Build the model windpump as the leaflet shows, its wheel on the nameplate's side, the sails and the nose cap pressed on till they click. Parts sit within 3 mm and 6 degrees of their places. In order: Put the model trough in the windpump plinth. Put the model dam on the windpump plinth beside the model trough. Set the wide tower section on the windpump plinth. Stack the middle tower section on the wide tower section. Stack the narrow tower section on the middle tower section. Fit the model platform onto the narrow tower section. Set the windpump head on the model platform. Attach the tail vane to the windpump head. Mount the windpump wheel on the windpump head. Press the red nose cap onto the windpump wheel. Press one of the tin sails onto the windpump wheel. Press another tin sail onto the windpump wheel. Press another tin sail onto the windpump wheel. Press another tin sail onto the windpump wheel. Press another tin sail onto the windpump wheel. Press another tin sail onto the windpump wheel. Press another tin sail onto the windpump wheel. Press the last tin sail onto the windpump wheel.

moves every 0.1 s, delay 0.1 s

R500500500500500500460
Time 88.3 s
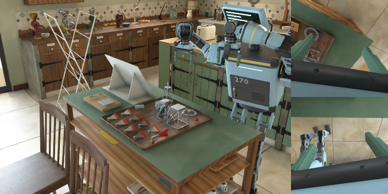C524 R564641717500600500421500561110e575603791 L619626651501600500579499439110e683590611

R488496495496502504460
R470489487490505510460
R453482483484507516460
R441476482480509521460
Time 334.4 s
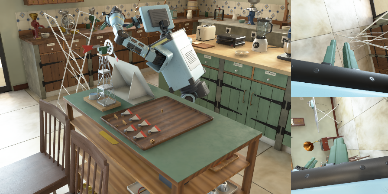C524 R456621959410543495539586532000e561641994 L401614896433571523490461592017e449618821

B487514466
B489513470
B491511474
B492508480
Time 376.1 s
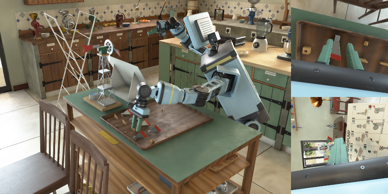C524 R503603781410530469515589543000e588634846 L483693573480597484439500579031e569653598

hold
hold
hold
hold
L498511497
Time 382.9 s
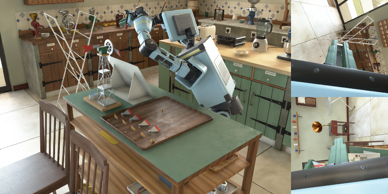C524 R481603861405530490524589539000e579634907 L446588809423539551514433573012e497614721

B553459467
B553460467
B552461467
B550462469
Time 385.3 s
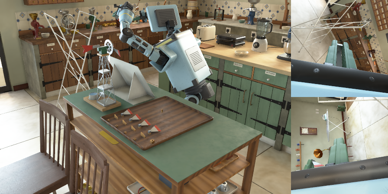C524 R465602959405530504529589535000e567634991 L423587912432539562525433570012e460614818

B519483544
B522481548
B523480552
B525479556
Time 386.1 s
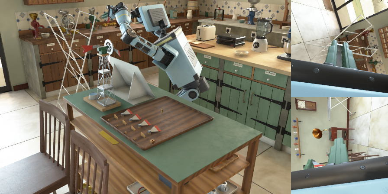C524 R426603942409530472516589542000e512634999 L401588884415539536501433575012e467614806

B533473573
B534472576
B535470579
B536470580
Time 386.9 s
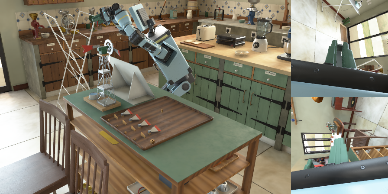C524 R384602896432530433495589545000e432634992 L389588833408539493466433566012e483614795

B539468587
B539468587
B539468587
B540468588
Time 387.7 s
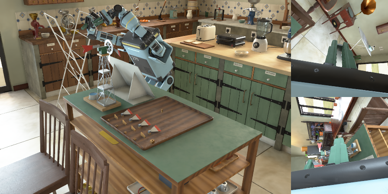C524 R368603830474530408473589537000e362634937 L404588778424539448438433541012e505614792

B537469583
B536470581
B536470580
B535471577
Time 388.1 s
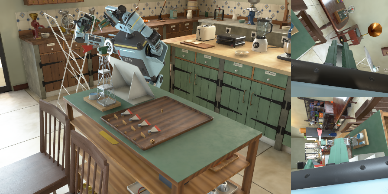C524 R373603799497530405465589529000e341634901 L420588757439539431430433524012e515614795

B533472575
B532473571
B531474568
B529475565
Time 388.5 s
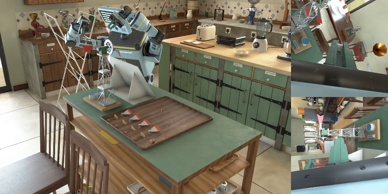C524 R382603776515530406460589522000e332634874 L436588743453539421426433510012e521614798

B527477563
B526478559
B524479554
B522481550
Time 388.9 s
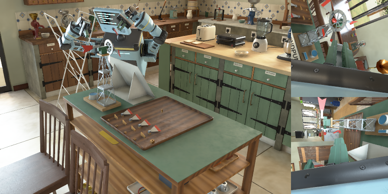C524 R396603753534530411457589513000e327634835 L456588733470539413426433495012e529614804

B520482546
B518484542
B516485538
B514487533
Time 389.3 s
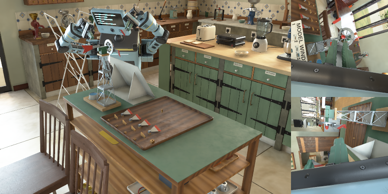C524 R408603741545530416455589508000e329634813 L470588728482539410427433486012e532614808

B512489528
B510491523
B508493519
B506495514
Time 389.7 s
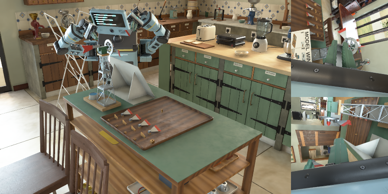C524 R414603735551530419455589505000e330634803 L477588726488539409428433481012e534614810

B504496509
hold
hold
hold
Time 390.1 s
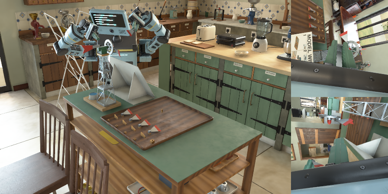C524 R416603733553530420455589504000e331634798 L479588726490539409428433479012e534614811

hold
hold
hold
hold
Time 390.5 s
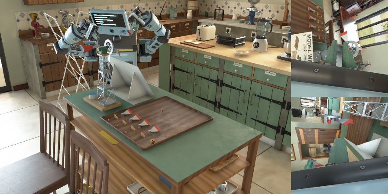C524 R416603733553530420455589504000e331634798 L479588726490539409428433479012e534614811

hold
R497498485502499495500 L489492490499502507500
R494497469504499490500 L476487479497504515500
R493498454506498486500 L463505470497506523500
R495498447506498483500 L458527467497507530500
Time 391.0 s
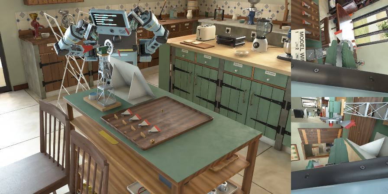C524 R415601725556528422463593507000e334637795 L472584720481535408438423483012e528616807

R503499446505499482500 L460539473498509534500
R512502450503500483500 L463540482499510536500
R519503465501500488500 L462534486501511536500
R521504480500500494500 L461527485503512533500
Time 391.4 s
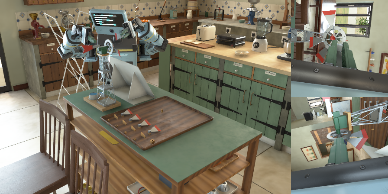C524 R417602702564518425487598513000e346641789 L455601710456518412482402490012e528637798

R514502492 L463517483502509523500e479526486
L470509481501505514500e476510490
L482503488e484503495
L494501496
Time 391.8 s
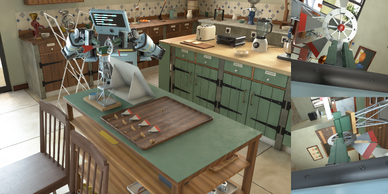C524 R422602699564516425490599513000e349641788 L440607703443505418511402487012e520644793

hold
hold
hold
hold
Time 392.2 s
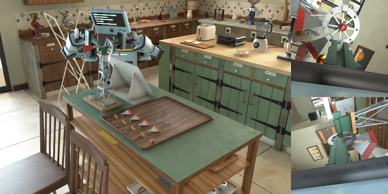C524 R422603699564516425490599513000e349641788 L440607702443504418511401487012e520644793

hold
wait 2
R509501493501500501500 L498499498502500502500
R518503487503501502500 L496499495504501503500
R523504485504501503500 L495499494504501503500
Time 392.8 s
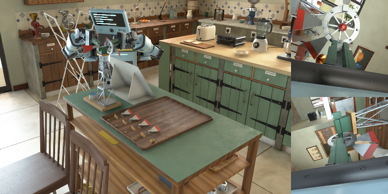C524 R425603696564519425489598515000e354639787 L439607702442505419513402484012e518643793

R519503486503501503500 L495500494503500502500
R511501492 L494499495
L494499495501500501500
hold
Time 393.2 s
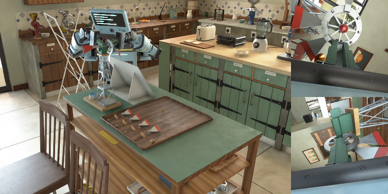C524 R431604693563523426487597518000e362636786 L437606699442507419515403481012e514642792

L499500499500500500500
hold
hold
hold
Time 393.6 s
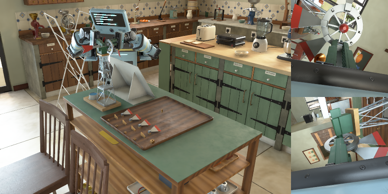C524 R431604693563522425487597518000e361636786 L437606699442507419515403481012e514642792

hold
R501500500501500500500 L500500499
R502500501 L499500498
L497500497
R501500501 L495500497
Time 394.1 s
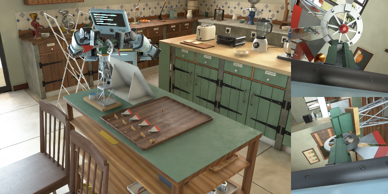C524 R431604693563523426487597519000e362635786 L436606698442507419515403481012e513642792

L495500497
R501500501 L496500497
L498500498499500500500
hold
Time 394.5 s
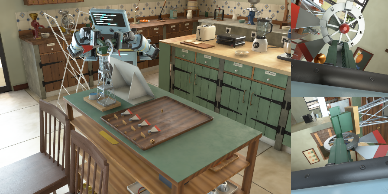C524 R432604693563523426487597519000e362635786 L434606697442506419515403482012e511641792

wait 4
R501500500
hold
hold
R505500504 L497500497
R509500507 L494500495
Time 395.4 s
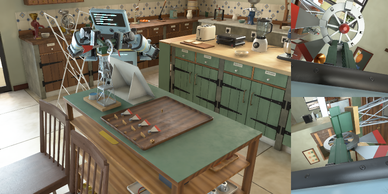C524 R431604693562523425487597519000e362635786 L434606697442506419515403482012e511641792

R512500509 L493500495
R514499510 L492500495
R514499510 L492500495
hold
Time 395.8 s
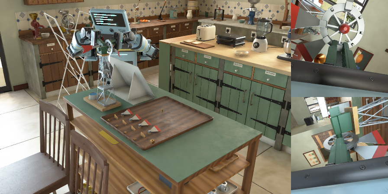C524 R432604693560523423487597519000e361635786 L434606696442507419515403481012e510641792

R510500507 L494500497
R506500504 L496500499
R502500501 L498500500
R499500499 L499500501
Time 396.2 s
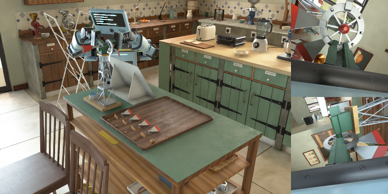C524 R432604693562523425487597519000e361635786 L435606696442506419515403482012e510641792

R498500498 L500500502500501500500
R497500497 L503500503
hold
hold
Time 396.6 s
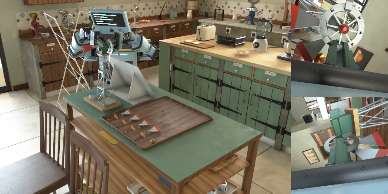C524 R431604692563523426487597519000e362635786 L435606697442506419515403482012e511642792

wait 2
L499500500
L498500499500500500510
L498500499500500500505
hold
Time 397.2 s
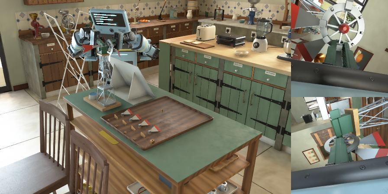C524 R431604692563523426487597519000e362635786 L435607697442506419515403482022e511642792

hold
hold
hold
hold
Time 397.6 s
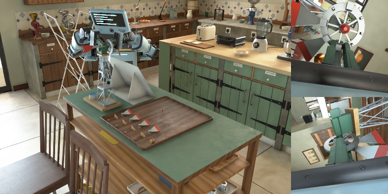C524 R431604692563523426487597519000e362635786 L435607697442506419515403482017e511642792

R490497508 L506499509
R479494517500500501500 L514498518500500499500
R469496524500502504500 L524498527499499495500
R466501529501503508500 L531497532499498490500e540496512
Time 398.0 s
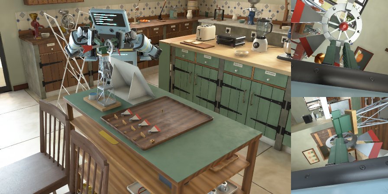C524 R423602699561524425484597519000e352636788 L440606704442507419512402482017e520643793

R465511539504504516500 L544498532498497480500e544484518
R468518550507504523500 L554498531497496470500
R478514561509500524500 L559496532497497465500
R489511564512496522500 L558499532498497464500
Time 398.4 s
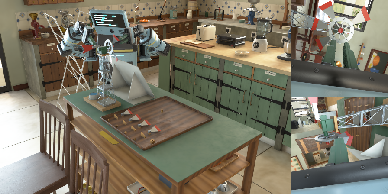C524 R410608719548546425459587527000e337633795 L462605717453524415476404486017e538636803

R498505555512494518500 L556500532499499463500
R502502541510493513500e501480507 L555501534500500463500
R503501523506495507500 L555502536502501463500
L555504538503502463500
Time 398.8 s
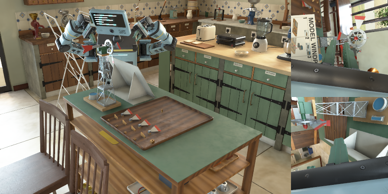C524 R410609737543563436441574533000e335626798 L486605732472544414430430487017e551628815

R501501501501500501500 L555506539505504464500
L554507537506505466500
L545507530506504472500e516493524
L532505520505503479500
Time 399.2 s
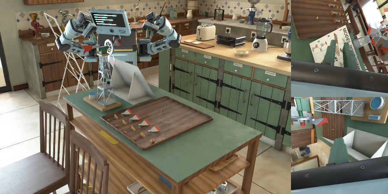C524 R410610737543564436440573533000e336626798 L508607747492558419405471489017e560625826

L516502510503502488500
hold
hold
hold
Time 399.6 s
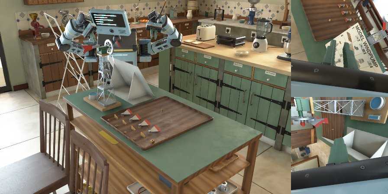C524 R410610737543564436440573533000e336626798 L512608750496561421402482491017e561625828

L500500500
R500498500 L500499500
R500493500e502496499 L500493500e498500494
R500484501e504490498 L500484501e495497489
